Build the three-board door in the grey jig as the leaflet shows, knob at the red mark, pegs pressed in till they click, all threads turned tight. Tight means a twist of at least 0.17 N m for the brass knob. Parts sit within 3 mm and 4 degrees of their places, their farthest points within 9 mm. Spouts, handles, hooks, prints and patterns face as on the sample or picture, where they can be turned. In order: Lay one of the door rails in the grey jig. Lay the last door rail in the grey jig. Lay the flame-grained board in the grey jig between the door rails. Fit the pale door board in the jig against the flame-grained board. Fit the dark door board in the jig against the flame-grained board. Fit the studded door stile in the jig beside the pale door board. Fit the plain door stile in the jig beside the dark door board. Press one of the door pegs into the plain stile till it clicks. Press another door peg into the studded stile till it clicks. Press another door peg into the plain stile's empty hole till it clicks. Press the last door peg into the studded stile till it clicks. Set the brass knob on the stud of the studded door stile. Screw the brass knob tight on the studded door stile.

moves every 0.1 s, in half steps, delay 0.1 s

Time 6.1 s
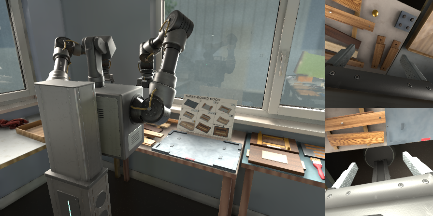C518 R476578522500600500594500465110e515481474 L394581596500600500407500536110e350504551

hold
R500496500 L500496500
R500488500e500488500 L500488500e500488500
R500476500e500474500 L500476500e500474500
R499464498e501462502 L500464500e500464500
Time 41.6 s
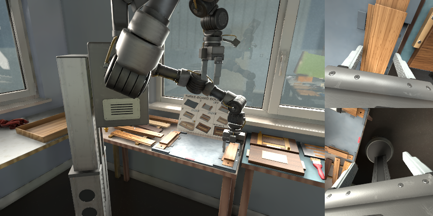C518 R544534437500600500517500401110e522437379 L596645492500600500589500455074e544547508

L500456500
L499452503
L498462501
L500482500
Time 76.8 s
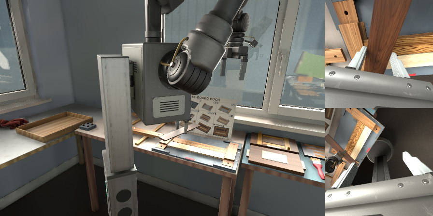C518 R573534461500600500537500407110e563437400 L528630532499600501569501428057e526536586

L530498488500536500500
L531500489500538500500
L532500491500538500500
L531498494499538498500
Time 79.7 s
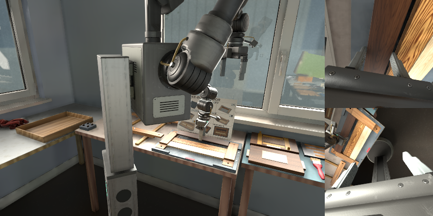C518 R573534461500600500537500407110e563437400 L562641532498600501455500411057e537539576

L499516498500500496500
L497516499
L498512501
hold
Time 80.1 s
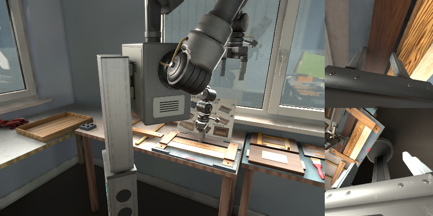C518 R573534461500600500537500407110e563438400 L562644531500600501455501411057e537542575

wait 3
L498500501
hold
L498500501
hold
hold
L498500501500500500510
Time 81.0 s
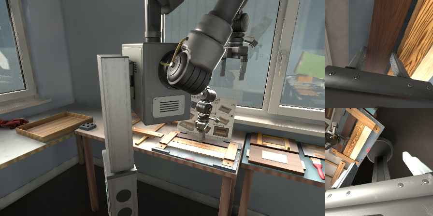C518 R573534461500600500537500407110e563437400 L562645532501600501455501411057e536542576

L498502501500500500505
hold
L499500498
hold
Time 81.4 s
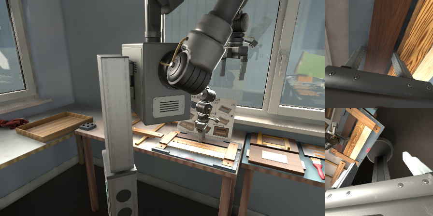C518 R573534461500600500537500407110e563437400 L561645532501600501455501411063e536542576

hold
L500498500497500502500
L500496500486500508500
L500494500476500511500
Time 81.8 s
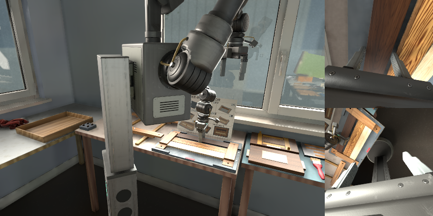C518 R573534461500600500537500407110e563437400 L561645531500600500455500411062e536542576

L493496488480500509500
L485500474
L487500473
L492498482
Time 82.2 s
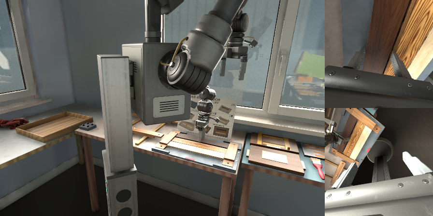C518 R573534462500600500537500407110e563437400 L560644529494599487455486412062e533542579

L497492490
L499484498503500498500
L503468505515500494500
L505460509524500489500
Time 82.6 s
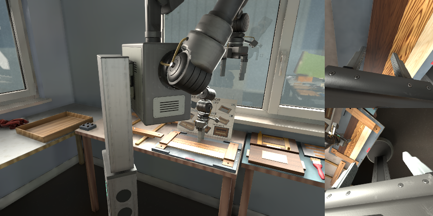C518 R573534461500600500537500407110e563437400 L559643527494599489455487411062e534542578

L505470504517500490500
hold
hold
L499502503
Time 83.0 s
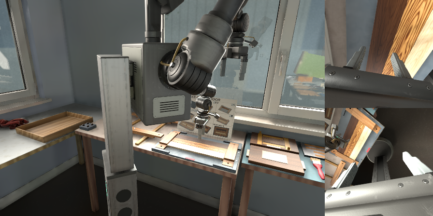C518 R573534461500600500537500407110e563438400 L559637527500600500455500411062e537538576

hold
hold
R503510501500510500460e517510506 L477478508501500502511
R507522505500520500460e535522510 L454458520
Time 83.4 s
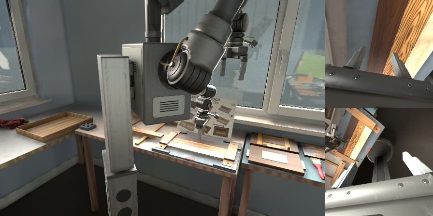C518 R573534461500600500537500407110e563437400 L559637528500600500455500411062e537538576

R511532512500528500460 L428464534500500500500
R512538516500532500460 L408480545
R512544516500536500460 L400492550e425490559
R512544516500538500460 L400496550
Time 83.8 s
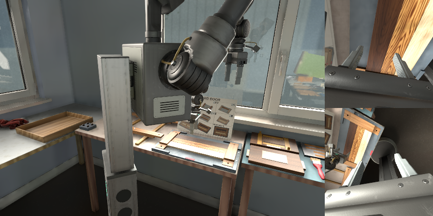C518 R575541463500600500519500402067e570442404 L545630534500600500455500411073e527533586

R515546514500540500460 L400498550
R517546513500540500462 L402500549
R515546514500538500500 L402500549
R513544515502538499500 L400500550
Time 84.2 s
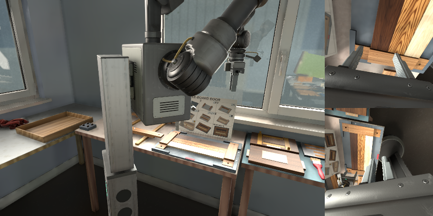C518 R578551467500600500489500401009e577449410 L524630546500600500455500411073e507533598

R513544515502540499500 L399500549
R513544515500540500500 L399500544
R515546514500538500500 L398500540
R515546514500538500500e519530529 L395500537
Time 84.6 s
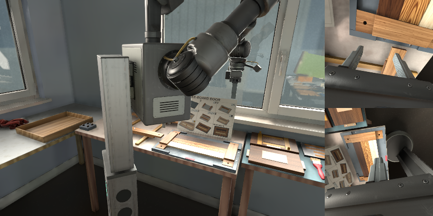C518 R581560470500600500461500408000e583456415 L502630556500600500455500411073e478532605

R515546514500540500500 L393500534
R513544515499540498500 L391500528
R515546514501538497500 L390500521
R515546514502538499500 L392502516
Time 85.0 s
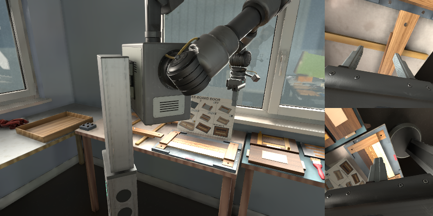C518 R585570474500600499436500423000e587463422 L480630564500600500455500411073e443527603

R515544514500538500500 L396508507e394450448
R515544514500540500500 L403514500e428450458
R516546516500540500500 L421524499e464466477
R516546516500538500500 L446530499e499484498
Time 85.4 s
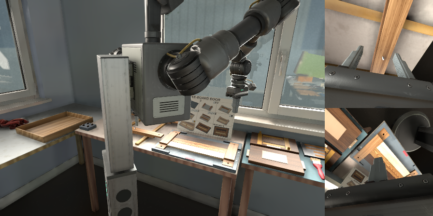C518 R587579476500600500419500442000e591472426 L459631566500600500455500411073e419517592

R516548516500538500500 L471522498
R516546516500540500500
R515544514502540499500
R514544513502538499500
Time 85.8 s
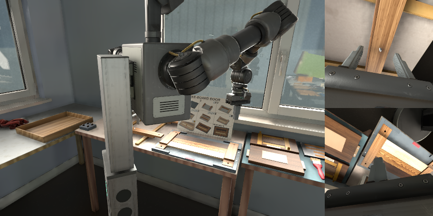C518 R591590480500600499404499472000e595482431 L449636566500600500455500411073e419515592

R514546513500538500500
R515546514500538500500 L500500500
R514546517500540500500
R516546516500540500500
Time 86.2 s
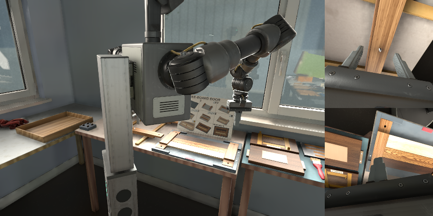C518 R594600483500600500400500501000e597492434 L449636566500600500455500411073e419515592

R515546514499538498500
R515548514501538497500
R513554515502538499500e510568506
R515562514500538500500e507572508
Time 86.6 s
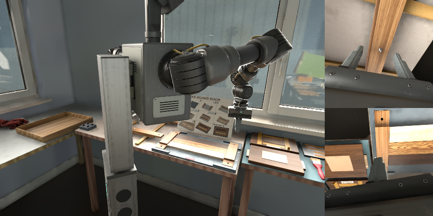C518 R598610487500600500405500530000e599503437 L449636566500600500455500411073e419515592

R513576511500532500500
R509580508500522500500
R503570505
R501554502
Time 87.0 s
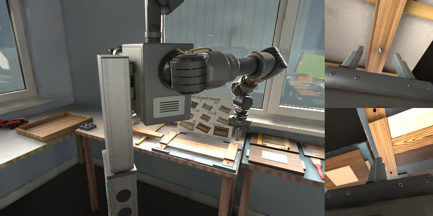C518 R600626489499600500414500552000e599519440 L449636566500600500455500411073e419515592

R499532498502500499500
hold
hold
hold
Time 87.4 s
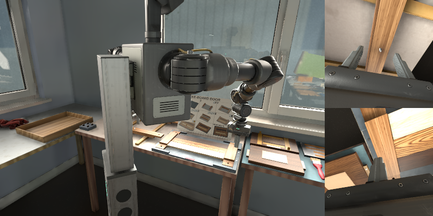C518 R600634490500600500415500553000e598525441 L449636566500600500455500411073e419515592

hold
L502516499e522508515
L502530499e539524524
L502530499e535524521
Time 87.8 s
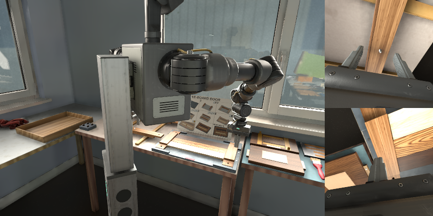C518 R600633489500600500415500553000e598525441 L449638566500600500455500411073e421516593

Re502506499 L502524499
L499514498
L497504499
hold
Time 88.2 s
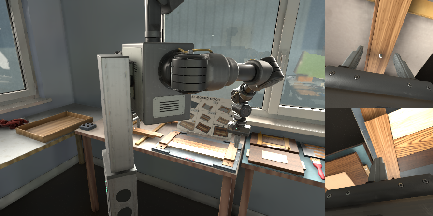C518 R600633490500600500415500552000e598526440 L450643566500600500455500411073e427520596

hold
hold
hold
L502500499500500500460
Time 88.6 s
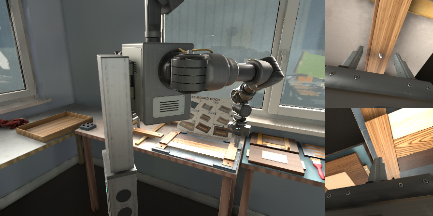C518 R600633490500600500415500552000e598526440 L450642566500600500455500411073e427520596

L502498499500500500460
L500498500500500500460
L500500500500500500460
L499500498500500500460
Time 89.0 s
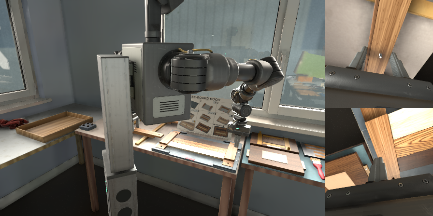C518 R600633490500600500415500552000e598526440 L450642566500600500455500411055e426520596

L499500498500500500490
L502484499500500500490
L509456500500500500490e481464488
L533442502
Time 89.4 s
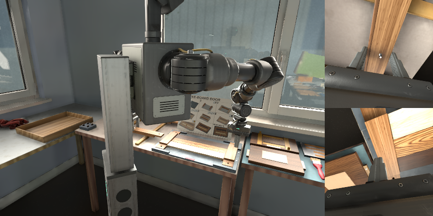C518 R600633490500600500415500552000e598526440 L450640566500600500455500411055e426519596

L568448502498500501500
L596464503
L607480501498500501500
L612492494497500502500
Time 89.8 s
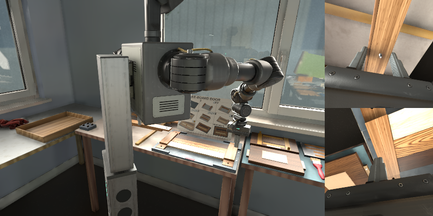C518 R600633489500600500415500552000e598526440 L465630566500600499455499411055e427517597

L610498483
L606498472498500501500
L606500460496500500500
L601500451e633554511
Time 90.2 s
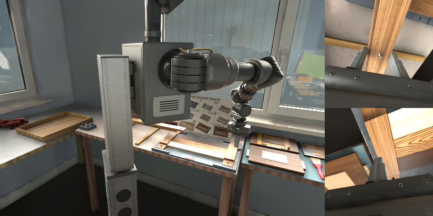C518 R600633490500600500415500552000e598526440 L489630561499600496455496411055e449531604

L595500441497500502500e643546504
L588498432496500500500e648534489
L579498420496500500500e654516479
L572498413e665502466
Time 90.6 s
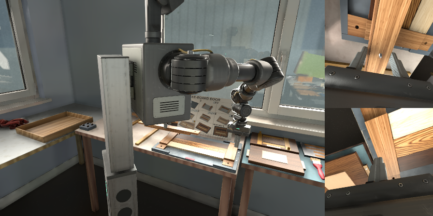C518 R600634490500600500415500552000e598526440 L509630548498600493455493411055e479541604

L567498408496502500500e654500451
L561500405e647498439
L555498402496500500500e635500430
R500508500 L551498400496500500500e620508420
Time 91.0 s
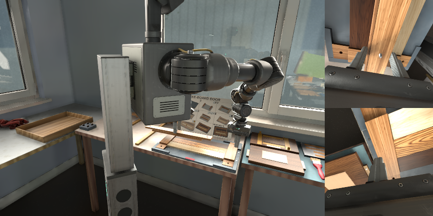C518 R600633490500600500415500552000e598526440 L522630528498600491455491411055e513542593

R500524500 L549498396496500500500e607514413
R500534500e496540500 L545500398496500500500e594514410
R500534500e496542498 L544502396496500500500e590500403
R502528499e496532500 L541508403497500502500e578492407
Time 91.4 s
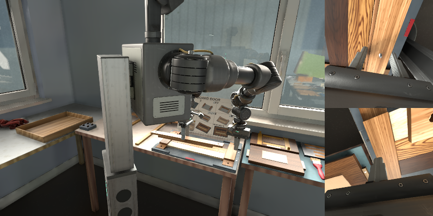C518 R600639490500600500415499553000e598530440 L532630506497599488455488411055e536544575

R500524500 L536514415e557504419
R498524501 L526522437497500499500e531520441
R498524501 L515530462
R498528501 L509530483
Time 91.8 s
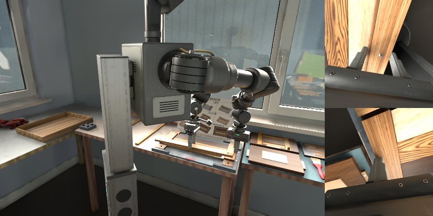C518 R601642490500600500415500553000e597535441 L539634489497599487455487412055e549545557

R498530501
hold
hold
hold
hold
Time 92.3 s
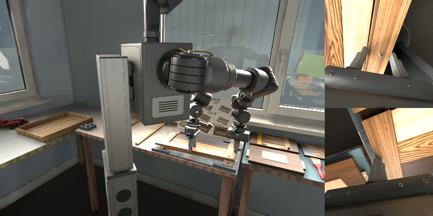C518 R601642490500600500415500553000e597535441 L539637488497599487455487412055e549549555

L506500503
L510500506
hold
hold
hold
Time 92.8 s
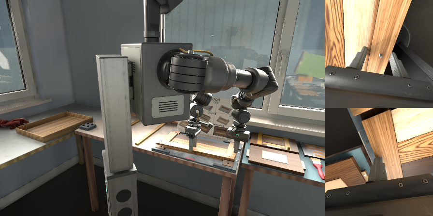C518 R601642490500600500415500553000e597535441 L540637488497599487455487412055e549549555

L504514502499500503500
L503526501
L499522503499500503500
L497508506
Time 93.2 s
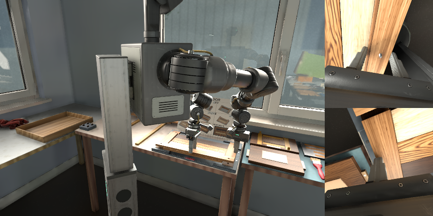C518 R601642490500600500415500553000e597535441 L540640488496599486455486412055e548551555

L501504506500500504500
L504506507501502506500
L509508511505502504500
L513508518507500500500
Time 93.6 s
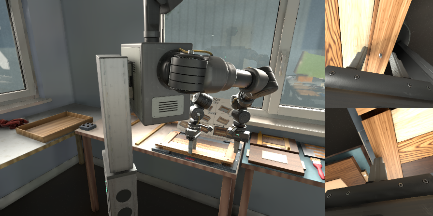C518 R601642490500600500415500553000e597535441 L539641489493599486455485412055e548551556

L514508524512498498500
L514508524515498494500
L513510518518500492500
L511516512518500492500
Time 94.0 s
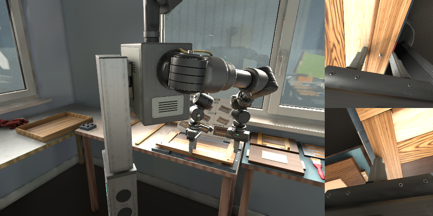C518 R600642490500600500415500553000e596535441 L540641490495600492455491411055e549551553

L509522508513500495500
R500530500 L507526505
L504528502
L503526501
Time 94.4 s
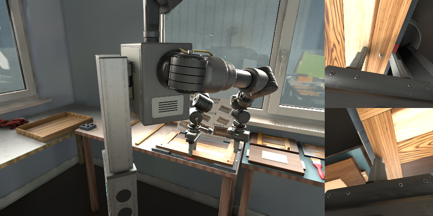C518 R600642490500600500415500553000e596535441 L540643490499600499455499411055e552552547

L503528501
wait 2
L504514500
L504502500
L504500500
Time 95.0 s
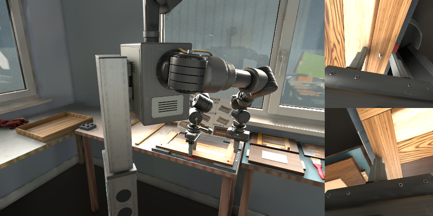C518 R600642490500600500415500553000e597536441 L540643490499600500455500411055e552552545

R500530500500500500500
hold
hold
L504500500500500500518
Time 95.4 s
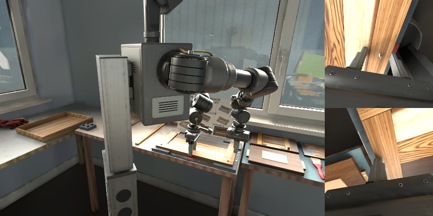C518 R600642490501600500415501553000e597535441 L540643490499600500455500411055e552552545

hold
hold
hold
L501484506e511472499
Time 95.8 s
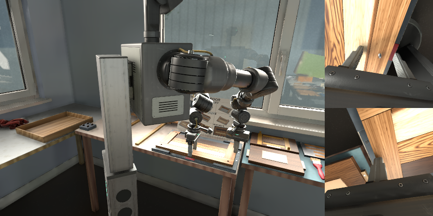C518 R600642490500600500415500553000e596535441 L540643490499600500455500411073e553552545

L499452514e523432503
L490438538e511426528
L475450569e486448564
L464468594e462466595
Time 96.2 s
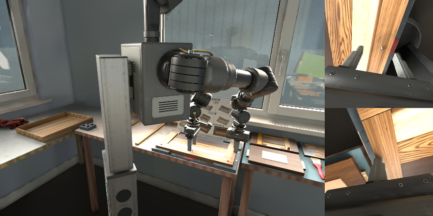C518 R600642490500600500415500553000e596535441 L539635493500600500455500411073e555541547

L458484604e445478605
L457496605
L458502604
L461502605
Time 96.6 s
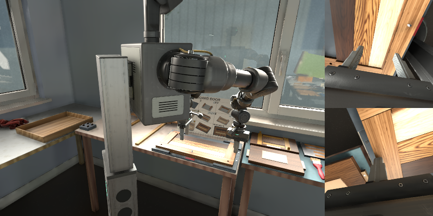C518 R600642490501600500415500553000e597535441 L530630514500600500455500411073e544536568

L459502606
L458502604
L459504606
L459504606
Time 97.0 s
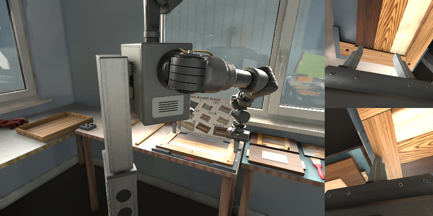C518 R600642490501600500415500553000e597535441 L520629536499600500455500411073e518534592

L458502604
L459502606
L459502606
L458502604
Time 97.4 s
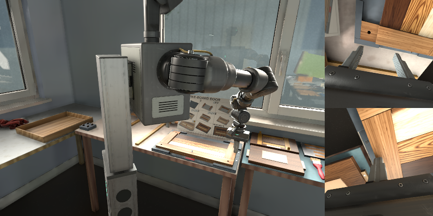C518 R600642490501600500415500553000e597535441 L511630559499600500455500411073e484530605

L458502604
L460502603
L459502606500500500500
L459502606
